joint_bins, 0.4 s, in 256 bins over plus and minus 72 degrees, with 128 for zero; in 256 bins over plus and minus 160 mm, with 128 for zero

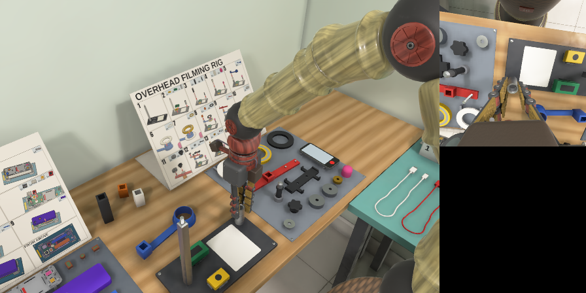R joints 3 -3 32 111 0 40 166, 465 -22 65, 0 0 -100, -18 98 0, 23. Torso joints 63. Base. Camera 32 440 795, 57 -52 -64, -67 -74 0

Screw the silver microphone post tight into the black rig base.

128 128 128 128 128 128 128 73 128 128 128 128
